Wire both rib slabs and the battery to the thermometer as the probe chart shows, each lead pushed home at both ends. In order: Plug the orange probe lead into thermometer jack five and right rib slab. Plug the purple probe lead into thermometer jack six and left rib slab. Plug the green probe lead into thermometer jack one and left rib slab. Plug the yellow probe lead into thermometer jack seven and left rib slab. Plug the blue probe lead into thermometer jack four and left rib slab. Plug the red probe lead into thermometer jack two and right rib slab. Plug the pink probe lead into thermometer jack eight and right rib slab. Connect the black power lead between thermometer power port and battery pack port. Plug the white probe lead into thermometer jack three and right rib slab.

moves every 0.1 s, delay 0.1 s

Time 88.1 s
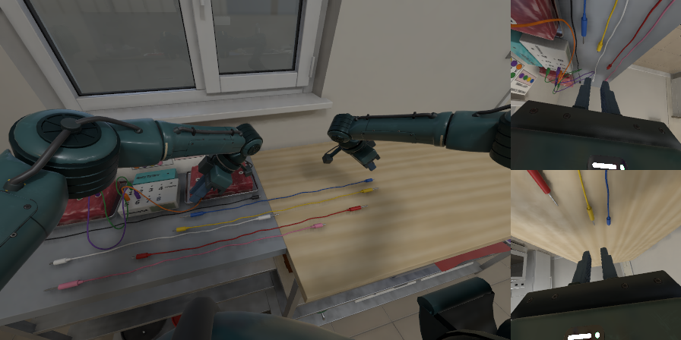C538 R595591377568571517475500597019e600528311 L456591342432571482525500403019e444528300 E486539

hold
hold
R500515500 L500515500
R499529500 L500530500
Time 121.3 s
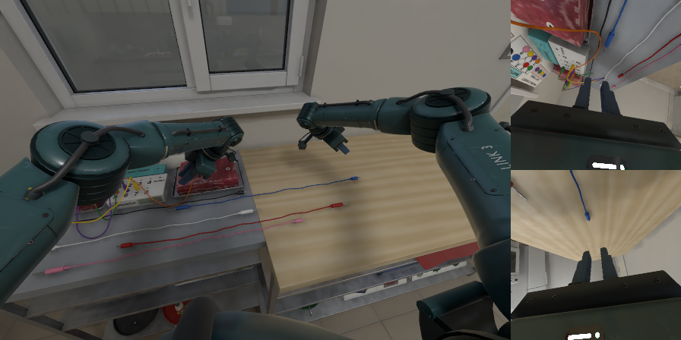C538 R579587396573566519476500597019e576528324 L442591359428570495524518405019e446531300 E486539

B497492495
hold
hold
hold
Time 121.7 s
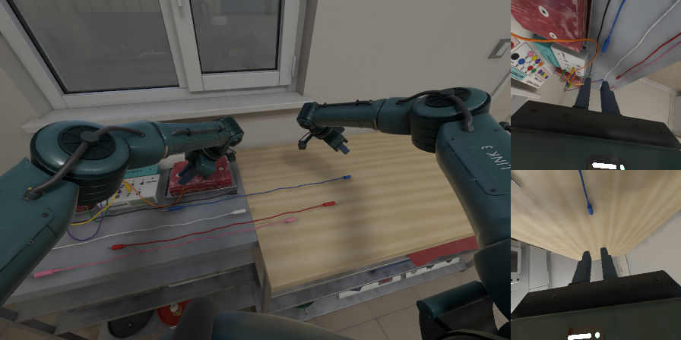C538 R579587396573566519476500597019e576528324 L442591360429570495524518405019e446531300 E486539

hold
hold
R501517500 L501514500
R501534500 L501529501
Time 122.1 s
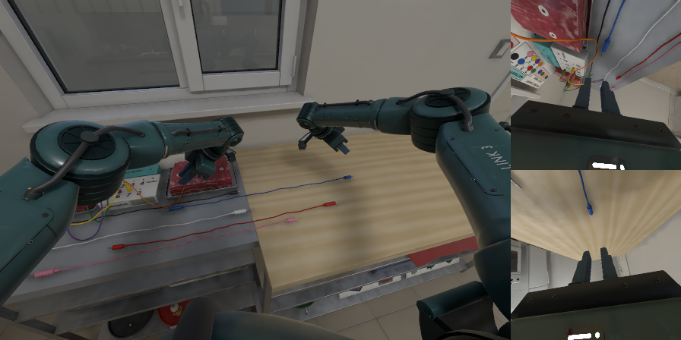C538 R579589396573566519476500597019e576530325 L442593360429570495525518405019e446533300 E486539

R501541500 L501536502
R501540499 L501535501500501500500e505532499
R502540499 L501534501
R501537499 L501532501
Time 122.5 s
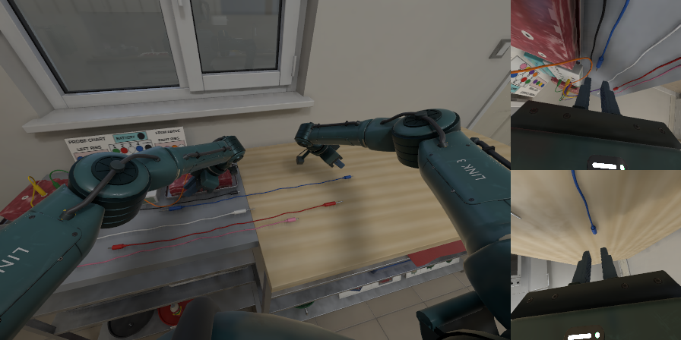C538 R580607396573566518476500597019e573540326 L442608360429570495524517405019e450546299 E486539

R500523500 L501520501
R500507500
L500500500
hold
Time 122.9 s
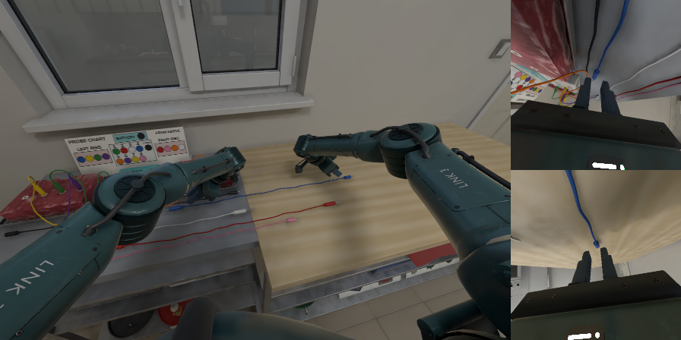C538 R580613396573566518476500597019e571544326 L443613360428570495524518404019e452550298 E486539

hold
R508503502 L492502498
R516505504 L483505496
R523507505 L477508495
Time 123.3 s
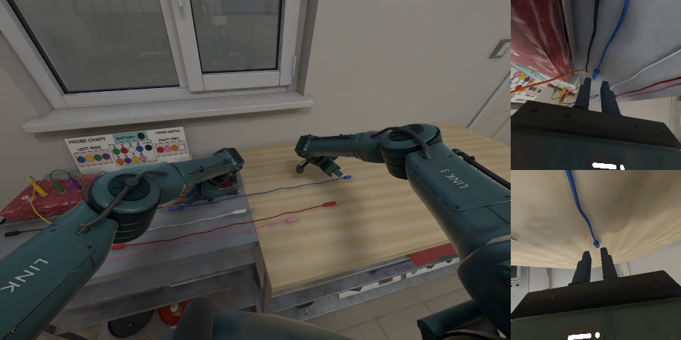C538 R583614396573566518476500597019e572545325 L439614359428570495524518404019e447549299 E486539

R525509506 L475509495
R523511506500501500500 L477510496
R517511504500501500495 L482511498499500500495
R509510502 L489511499
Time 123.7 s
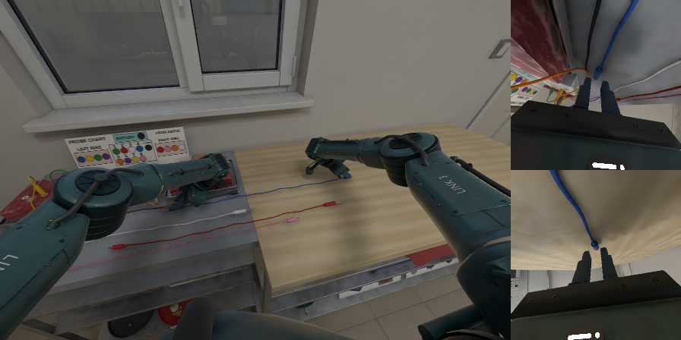C538 R593618399573566517477500597014e572549325 L430619358428570495524517404016e439550299 E486539

R505510501 L495510500
R501508501 L498508501
R500506500 L500506501
R499504500 L500504500
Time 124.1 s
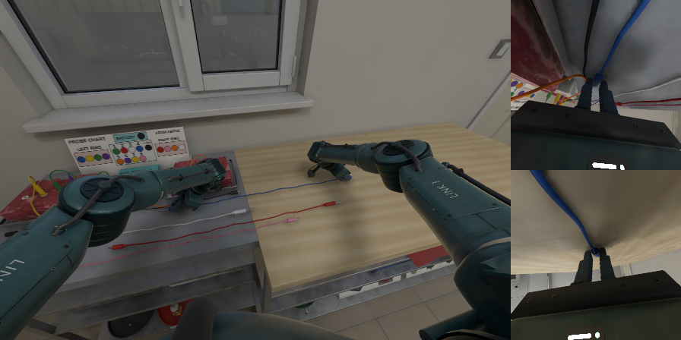C538 R594621399573566518477500597014e571552325 L428622358428569494524517404014e440552299 E486539

R500504500 L501503500
hold
hold
R500503500 L501502500
R500501500499499500486 L501501500500500499486
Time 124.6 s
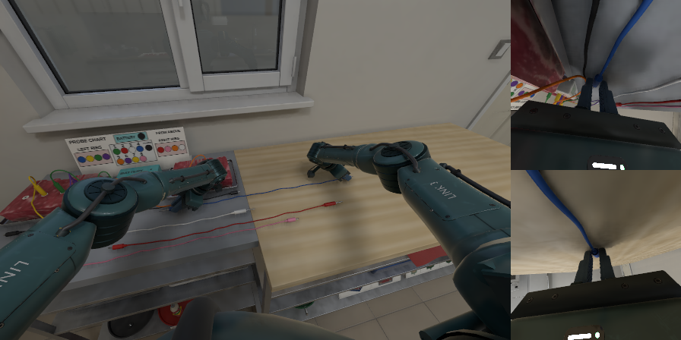C538 R594621399574565518477500597014e571552325 L428622358428569495524517404014e440553299 E486539

hold
hold
hold
hold
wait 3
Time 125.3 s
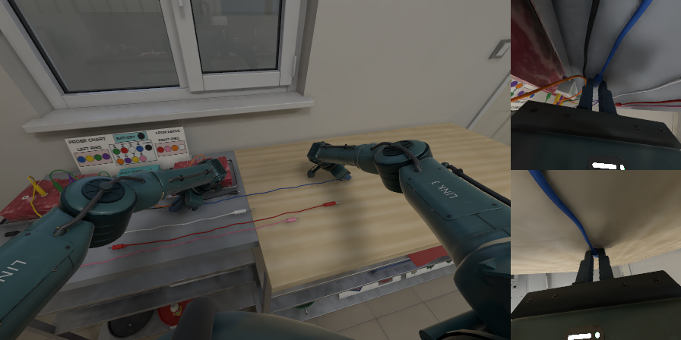C538 R594621399573565518476500597011e571552325 L428622358428569495524517404011e440552299 E486539

R500500499 L500500500
R500496498 L501496499
R499491497 L502490497500500500500
R500484491 L504484491
R501481482 L506481482
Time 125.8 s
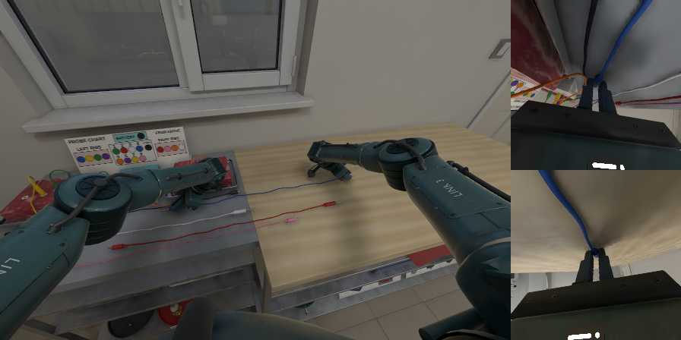C538 R593619398573566518476500597011e576548324 L429619357428570495523517404011e436548299 E486539

R501480473502501501500 L507480473502500501500
R497481467504501502500 L506481468504500501500
R486484468508501504500 L500483471510499501500
R473487473514501506500 L492484476516498502500
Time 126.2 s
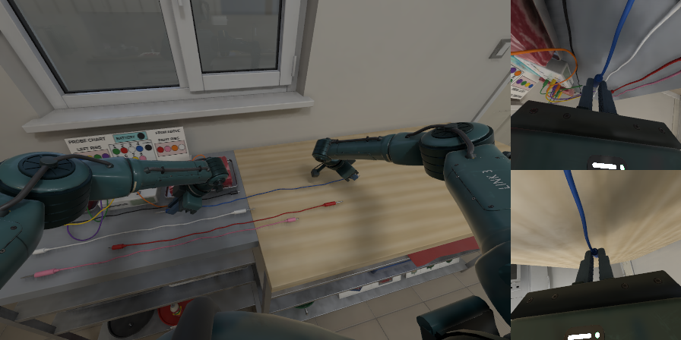C538 R592611386572566521476495597011e591538318 L432611346428569500522523405011e423538298 E486539

R458490479520502509500 L483486483522498502500
R448492484523502512500 L477488488527498502500
R442493486523503514500e495498503 L475488490529497500500e470484486
R440494486522503516500e489501507 L475487490529497499500
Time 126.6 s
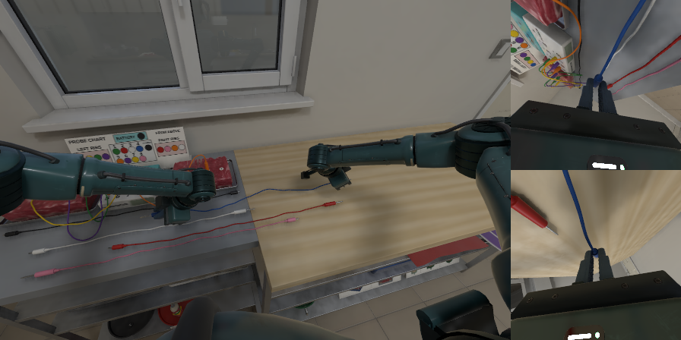C538 R573606377562567540482463591011e594536317 L424605339426563522524556420011e409530292 E486539

R440494486520504517500e486503509 L474487489529496497500
R440494485518505518500 L473487488529494495500
R439493484517506520500 L472486487528493493500
R440494484515507521500 L472486486527492491500
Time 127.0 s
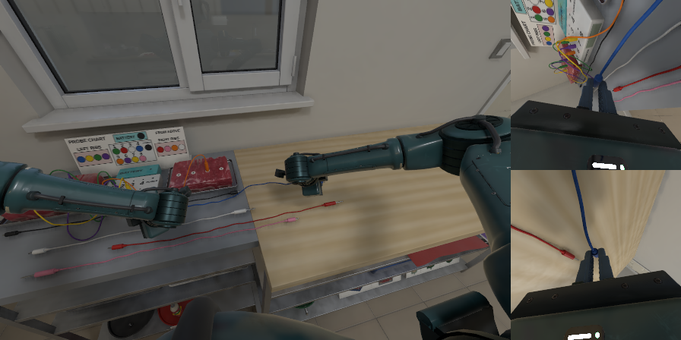C538 R547603370548567557501435576011e586539321 L413599334427553543533582453011e395527283 E486539

R441495484512507521500e472508511 L472487486526491489500
R440496484510507522500 L471489485525491487500
R439497483508508523500 L470492484523490484500
R440498482506508524500 L471495483520490481500e464509450
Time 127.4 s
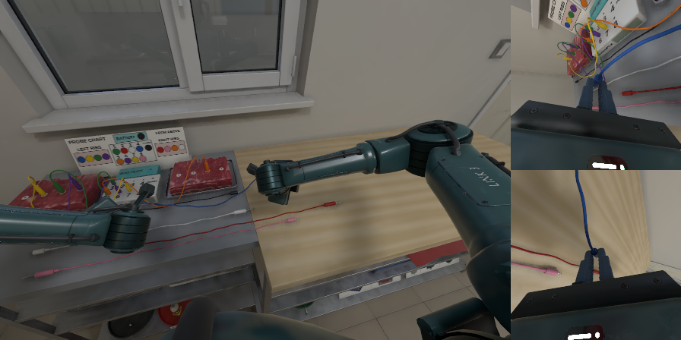C538 R520601363532569564531428562011e573544325 L400594327430548553552585492011e379528268 E486539

R439498482504508525500 L470496483518490479500e466516441
R438499482502508526500e468514504 L469498482517489478500e470513438
R438499482500507527500e470514501 L470499482515490476500e479508434
R438498482498506528500e472515499 L472499483513491475500
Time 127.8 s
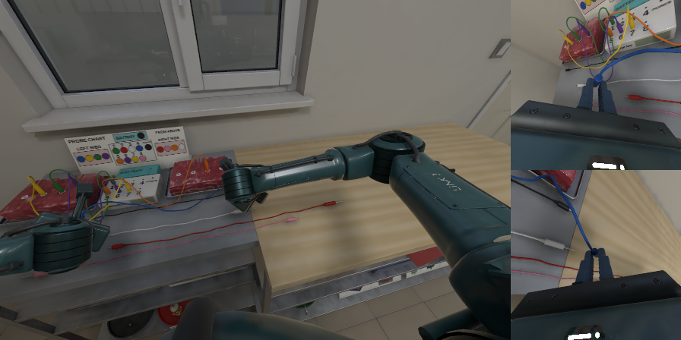C538 R494600355513575565563443553011e560550327 L387592320438555556575562523011e367533241 E486539

R438499481496505528500e474519497 L473501483511493473500
R440499482495504528500e477518496 L474501484509495473500
R444499484495503526500 L476500486508496474500
R451498485495502523500 L480499488507497476500
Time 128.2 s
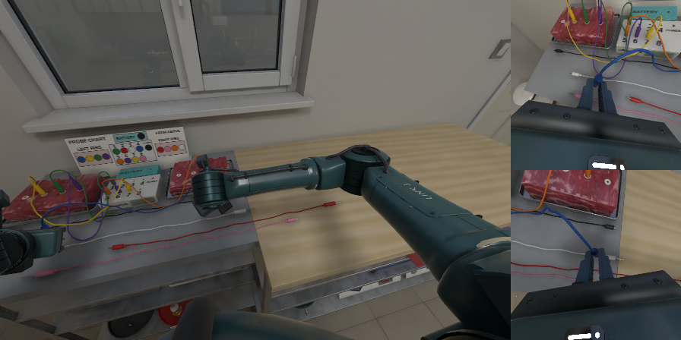C538 R467600347485578560584478550011e549558325 L375592312456567560589524538011e365537212 E486539

R465498489497501517500 L486499491505498483500
R478499494498501511500 L492499495503499490500
R489500498499500506500 L496500498501499495500
hold
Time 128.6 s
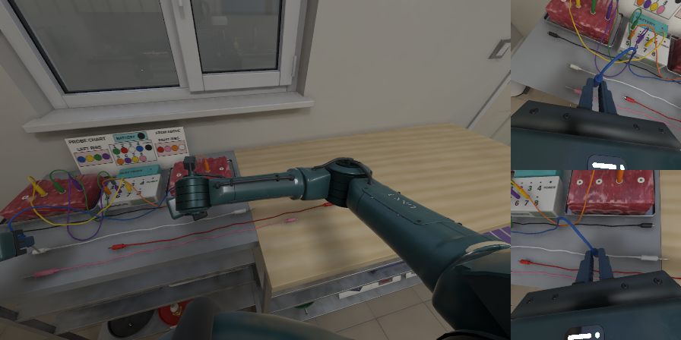C538 R453599343469576557588500548011e545562323 L370592309471571564591501541011e367540202 E486539

L500500500500500500500
hold
hold
hold
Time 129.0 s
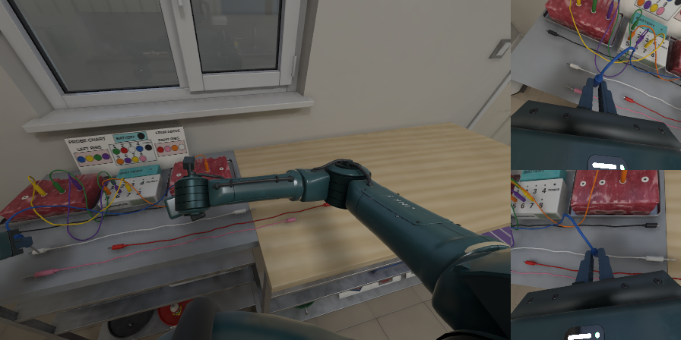C538 R453599343468576557587500549011e545563323 L369592309471571564591500541011e367540202 E486539

hold
hold
B501503500
B502509500
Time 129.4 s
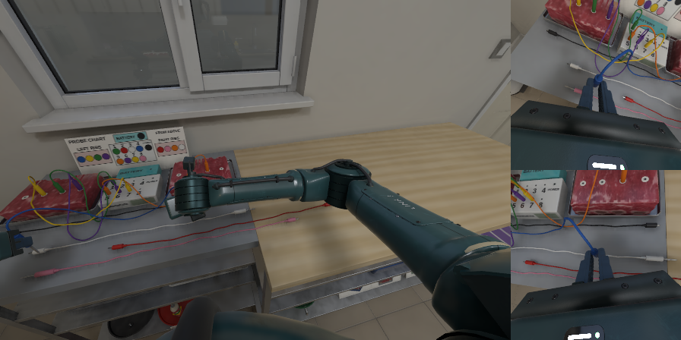C538 R453599343468576557587500549011e545563323 L369592309471571564591500541011e367540202 E486539

B503514500
B504519500
B505524500
B507528499
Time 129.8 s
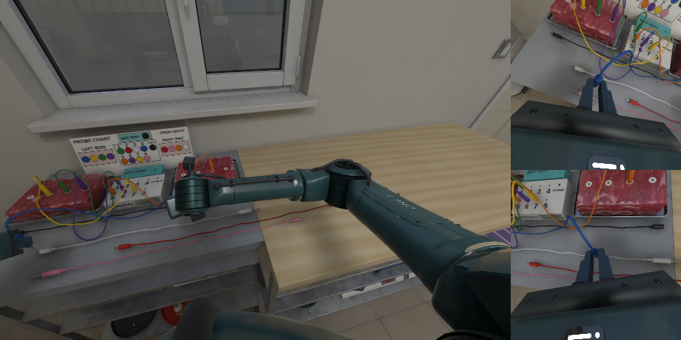C538 R453599343468576557587500549011e543563323 L369592309471571564591501541011e365540202 E486539

B507531499
R500500500 B508533499
B508535500
B508536500
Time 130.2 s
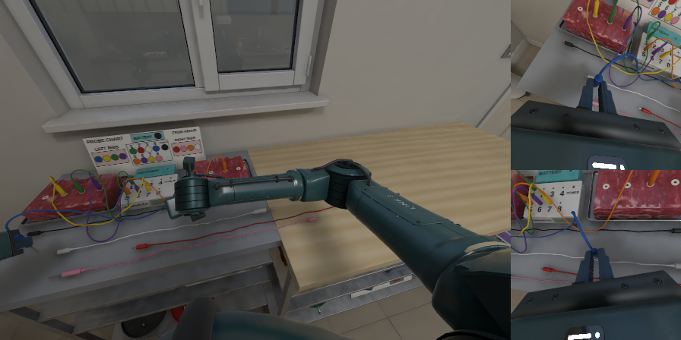C538 R453599343468576557587500549011e543562323 L369592309471571564591500541011e365540202 E486539

B508536500
B508535499
B508533499
B507531499
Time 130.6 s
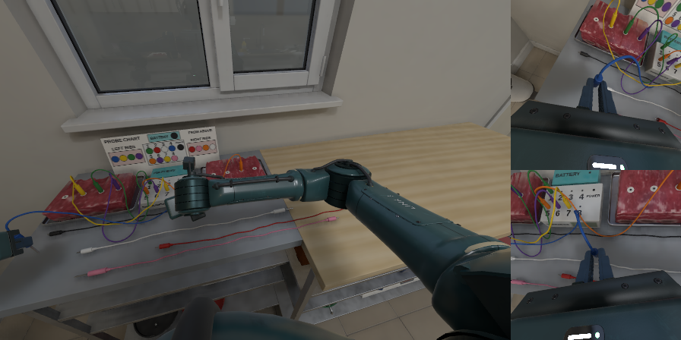C538 R453599343468576557587500549011e543562323 L369592309471571564591500541011e365540202 E486539

B506527500
B505524500
B505519500
B504514500
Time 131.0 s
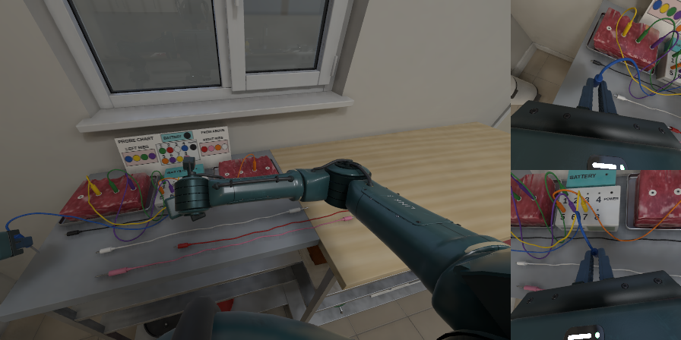C538 R453599343468576557587500549011e544562323 L369592309471571564591500541011e366540202 E486539

B502509500
hold
hold
hold
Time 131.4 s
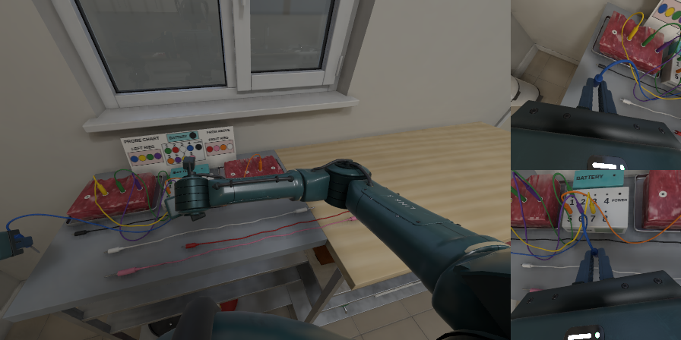C538 R453599343468576557587500549011e545562323 L370592309471571564591500541011e367540202 E486539

hold
hold
R498493512 L497500514
R496486526 L493500529
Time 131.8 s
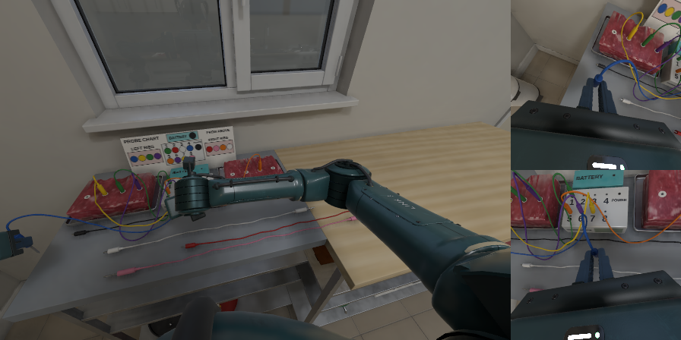C538 R453599344468576557587500549011e545562324 L369592309471571564591500541011e366539205 E486539

R493480540 L489501544
R491478548 L488501553
R489480553e487482503 L487500558
R489487555e483484501 L487500560e504487559
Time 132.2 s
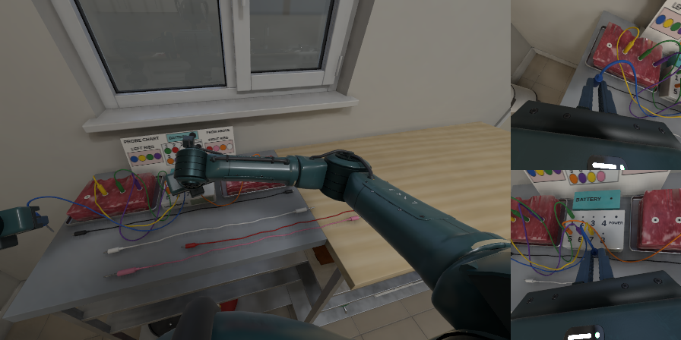C538 R450590361468576557587500549011e541555325 L365592329471572564591500541011e364534227 E486539

R489499550e480491498 L488502558e509490555
R490511543 L489504552e512495552
R492522531 L491507542501500500500
R495528520 L492507532
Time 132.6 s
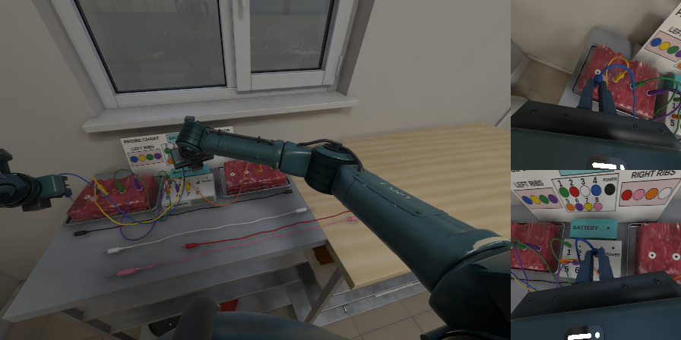C538 R445591382468576557587500549011e532554323 L360593353471572564591500541011e369531249 E486539

R498528510 L494507520
R499525505 L497505511
R499518502 L499503504
R500511500
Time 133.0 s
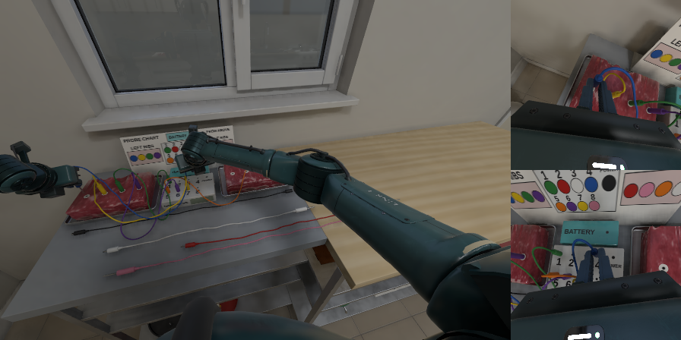C538 R444602386468576557587500549011e529558321 L358596361471571564591500541011e371532255 E486539

R501505500
L500500500
R500500500
hold
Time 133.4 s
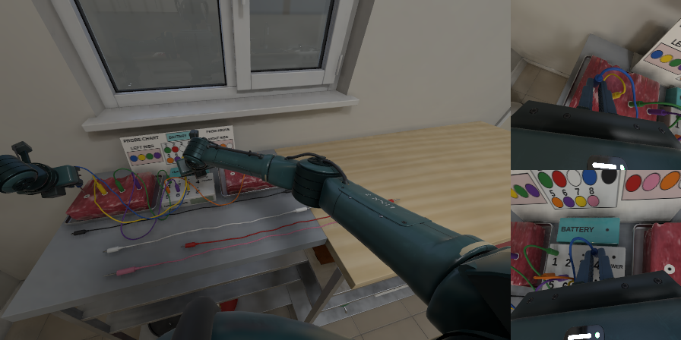C538 R444604386468576557587500549011e529559321 L358596361471571564591500541011e371532255 E486539

hold
R500503500 L499503499
R500506501 L499506499
R500508501 L499507499
R500507500 L499506499
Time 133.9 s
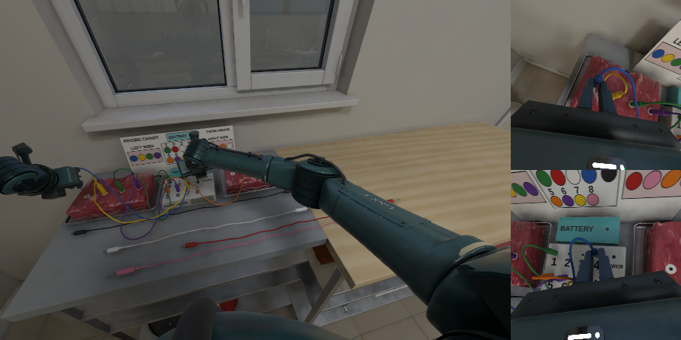C538 R444605387468576557587500549011e528560321 L358597361472571564591500541011e371533255 E486539

L500505500
L500505501
L500503501
hold
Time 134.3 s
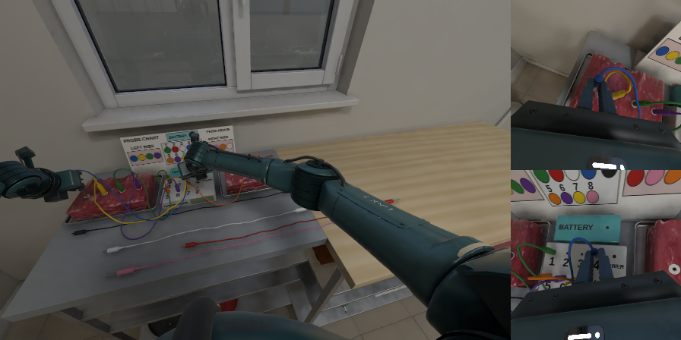C538 R444606386468576557587500549011e528560320 L358599361471571564591500541011e371534255 E486539

hold
R500509500e498500498 L500507500
R500515500 L500513500
R500513500 L500516500
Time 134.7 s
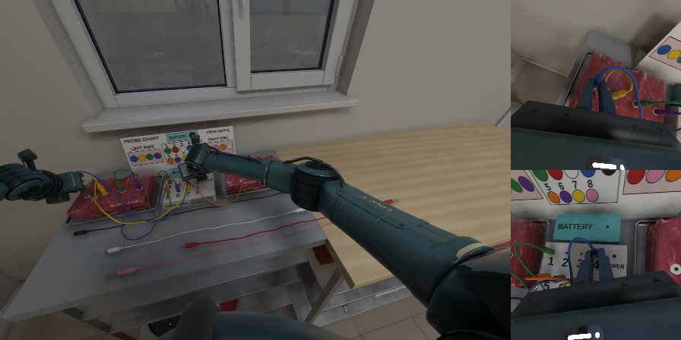C538 R444609387468575558587500549011e528561320 L357603361471571564591500541011e372536256 E486539

L499516500
L499517500
L500519500
L499516500
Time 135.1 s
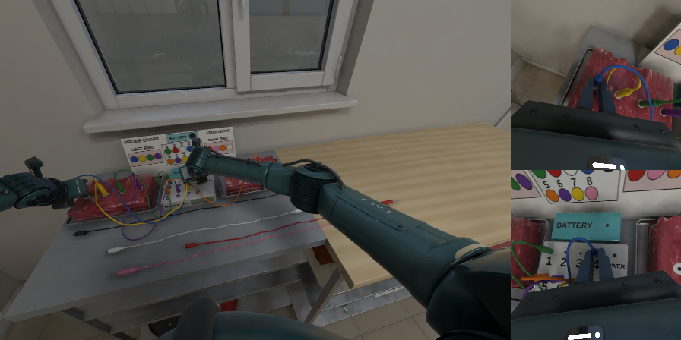C538 R444610387468575558587500549011e528562320 L357608361471570565591500541011e372538257 E486539

hold
hold
R500503500 L499504500
R500500500 L499500500
R500499500 L499499500
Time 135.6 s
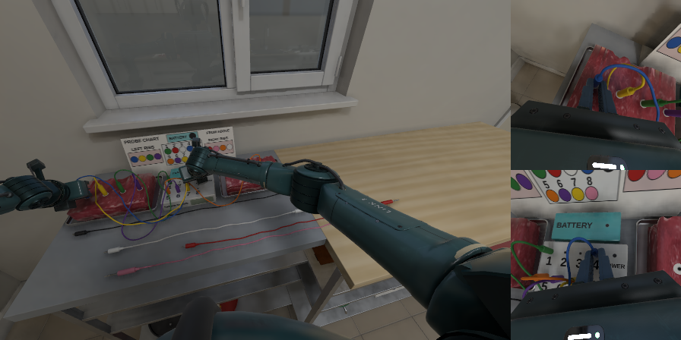C538 R444610387468575558587500549011e528561320 L357608361471570565591500541011e372538257 E486539

hold
hold
R500499500500501500514 L500499500500500500515
R500499500500501500508 L500499500500500500508
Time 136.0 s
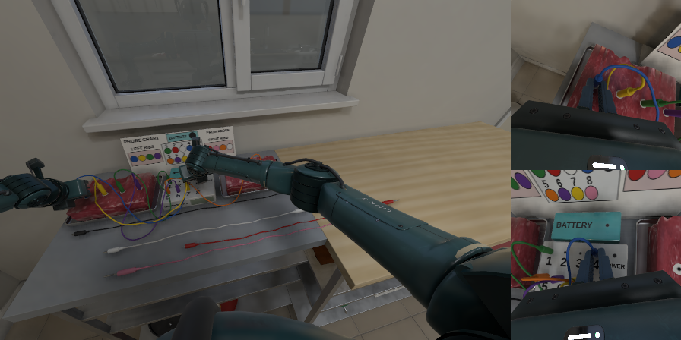C538 R444610386468576557587500549011e528561320 L358608361472571564591500541011e372538257 E486539

hold
hold
L500501500
hold
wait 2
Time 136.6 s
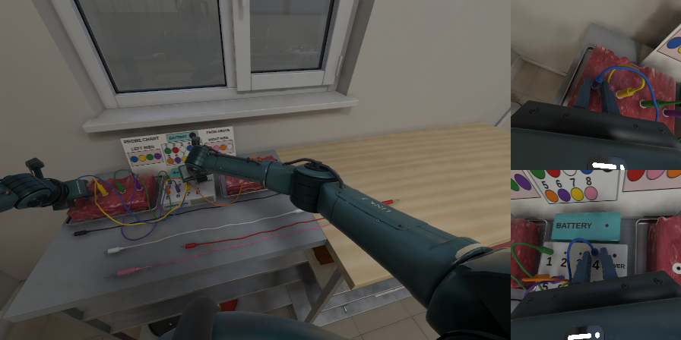C538 R444609386469576557588500548019e528561320 L357607361472571564591500541019e372538257 E486539

R502495496 L502495496
R505488492 L504489490
R510478486 L507480484
R513471481500499499500 L511474479499501501500e492485478
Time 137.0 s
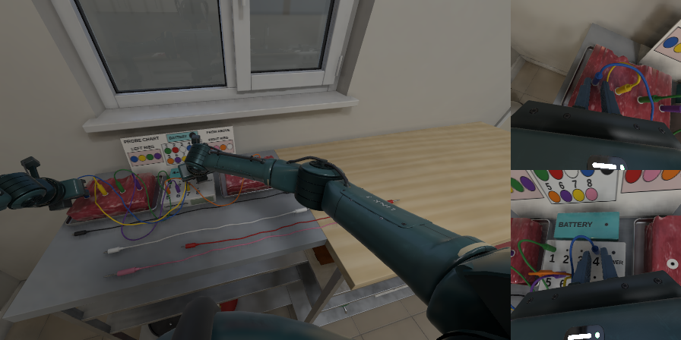C538 R446604383468576557588500548019e533560322 L359603357472571564591500541019e370536252 E486539

R521469481498496495500e527484511 L516471476496503502500
R531472483497493491500 L521474475492505503500
R542482488495489486500 L528483479486509505500
R550493493493486481500 L533492483481513507500
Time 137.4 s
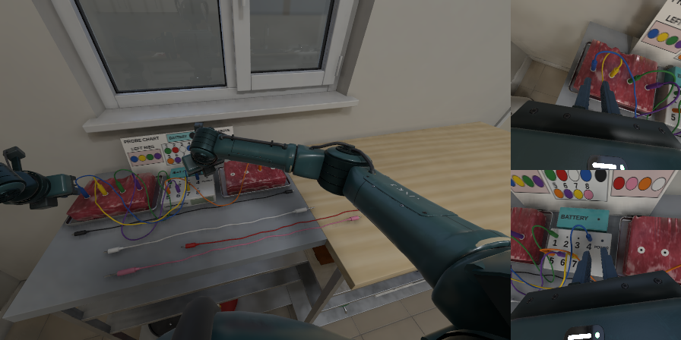C538 R459593376473581552582491557019e546553326 L368592347473577558594509533019e368529245 E486539

R555498498492483478500 L535498486478516508500
R559501499491481476500 L536501487476517508500
R559501499491481476500e523484502 L537503487476517509500
R560501500491482476500e521483501 L536502487476517509500
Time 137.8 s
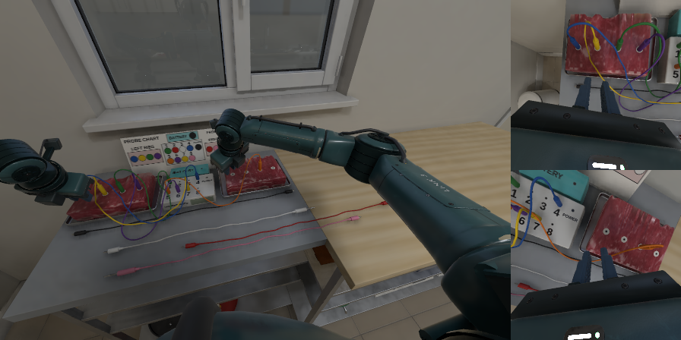C538 R483593375491593537558475577019e558547327 L384592341474589537596527504019e372523253 E486539

R561501501491482475500e521486499 L536501487476517509500
R560501501492482476500e518488499 L535501487476516509500
R561500501492482477500e520488498 L535501486476516509500
R563499501492483477500 L537500486476517509500
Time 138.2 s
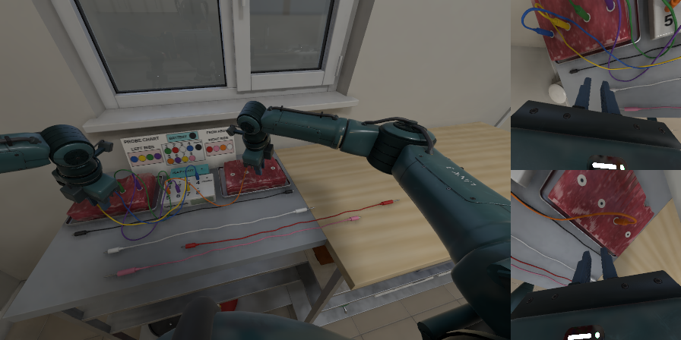C538 R510593375517595527525470592019e568542326 L399593335467594510588535468019e382518268 E486539

R564499501492484478500 L539499486476517509500
R565498502493485480500 L542498486477516509500
R567498503493485480500 L546498485477516509500e543498536
R567498502494485481500 L548498485477516509500e547500534
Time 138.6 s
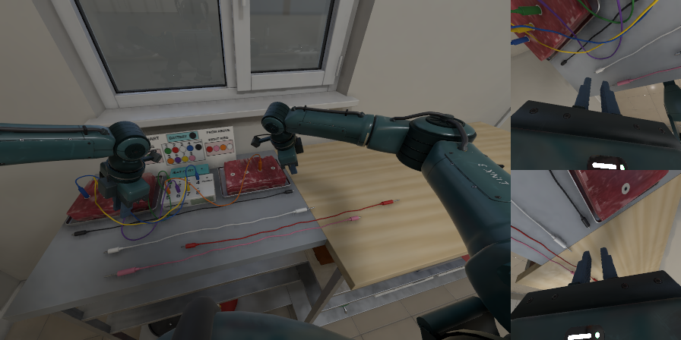C538 R538592376540589523493477597019e580538323 L418592329454588488571529436019e397516283 E486539

R566498502494486481500 L548498486476516509500e550504531
R565497503494486481500 L549498486476516508500e552509528
R560497503494487482500 L545497487479515508500e552507522
R553497503494488485500 L539497488482513507500e551502516
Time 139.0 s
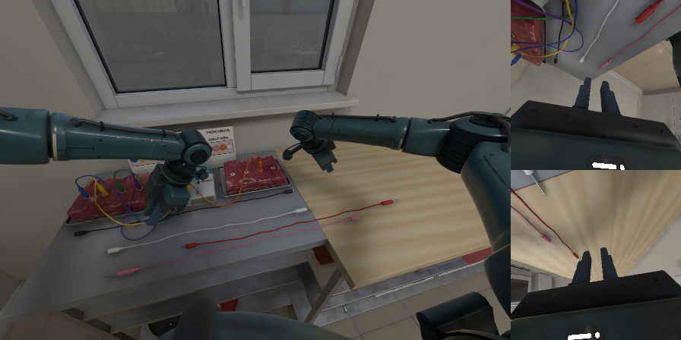C538 R566591377558577526469491595019e593536317 L439591322438574473550510414019e420519295 E486539

R538498502496491489500 L528498492487509505500e538500509
R525499501498494492500 L518499496491506503500
R512499501 L508500498495503502500
hold
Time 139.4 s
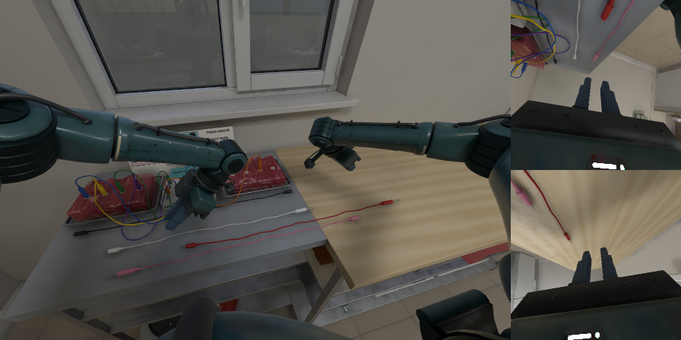C538 R578591377564571529459500591019e598535313 L448590320431565469541500409019e432520298 E486539

R500500500
hold
B500500499
B500500489
B500500471
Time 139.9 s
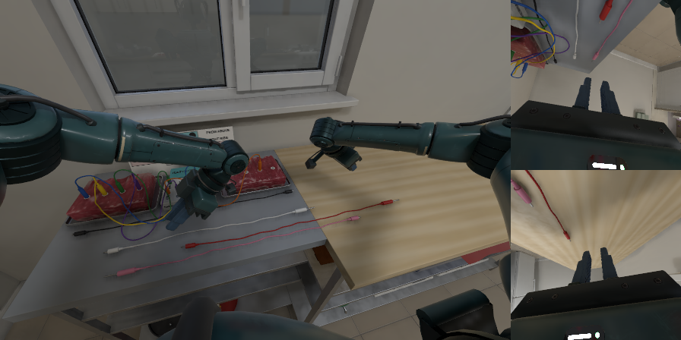C538 R578591377564571529459500591019e599535313 L448590320431565469541500409019e432520298 E486539

B500500455
B500500449
R500500500 B500500454
B500500468
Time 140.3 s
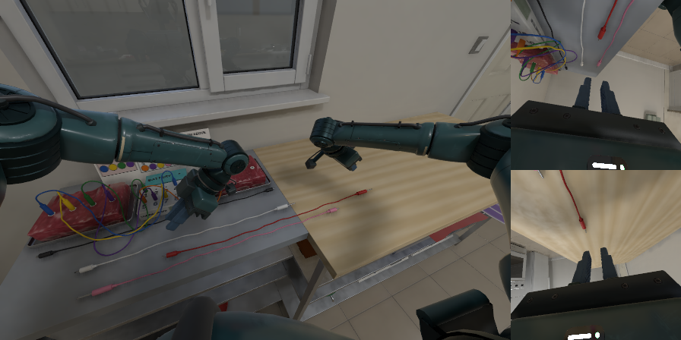C538 R578591377564571529459500591019e598535313 L448590320431565469541500409019e432520298 E486539

B500500487
hold
hold
hold
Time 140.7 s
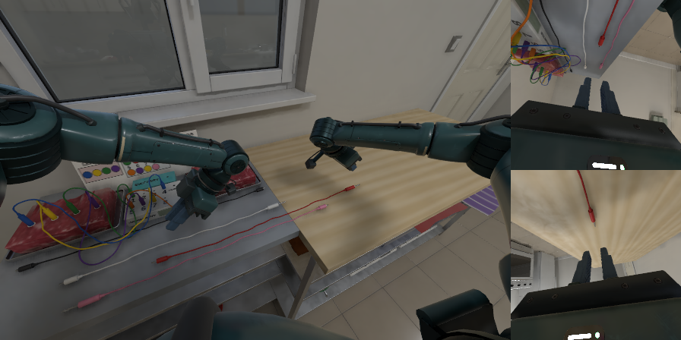C538 R578591377564571529459500591019e599535313 L448590320431565469541500409019e432520298 E486539

hold
R500514500 L500515500
R500529500 L500530500
R501536500 L500537500
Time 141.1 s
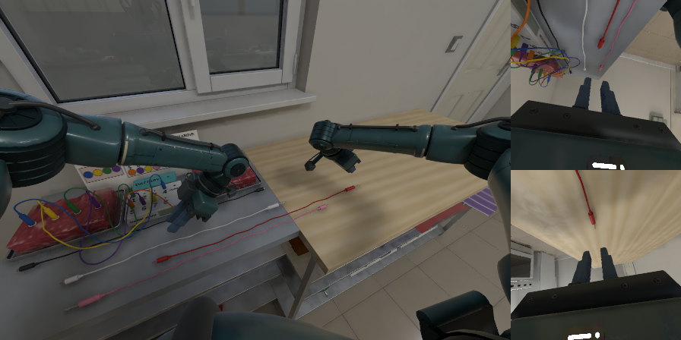C538 R578597377564571529459500591019e598538314 L448597320431565469541500409019e433524299 E486539

R501534500 L500536500
R500533500 L501535500e509521503
R499531499 L500533500
R500520499 L500521500
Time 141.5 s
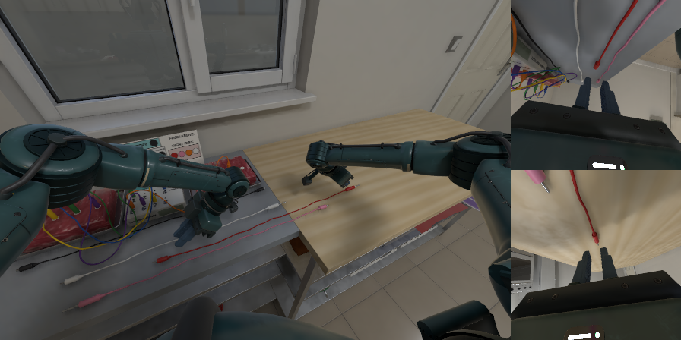C538 R578612377564571529459500591019e595544315 L448612320431565468541500409019e436535300 E486539

R500507500
hold
hold
hold
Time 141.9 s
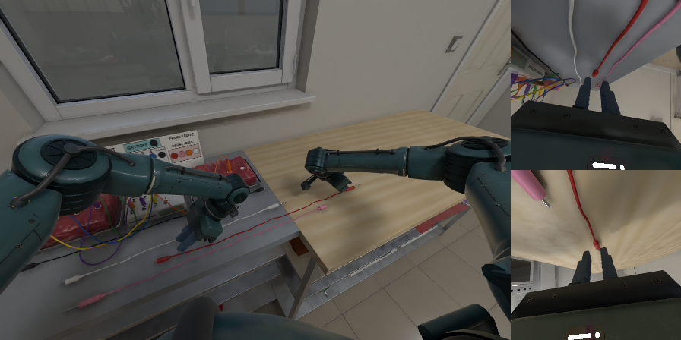C538 R578613377564571529459500591019e595545316 L448614320431565469541500409019e436536300 E486539

hold
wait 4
R507502503 L493502496500501500500
R515505507 L485505493500503500500
R521508509 L480508491500503500500
